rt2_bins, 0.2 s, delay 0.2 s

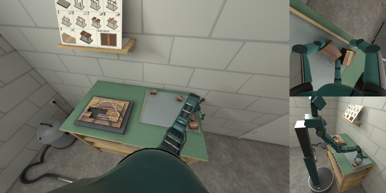R 553 -293 54, -21 -41 -89, -97 0 23, 75, tips 0 -46 152, 39 22 153, -40 23 152. Base. Camera 106 15 733, 64 13 -76, 20 -98 0

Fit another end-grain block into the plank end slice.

0 128 128 128 128 128 128 165 128 131 127 128 128 128 131 126 127 128 128 128
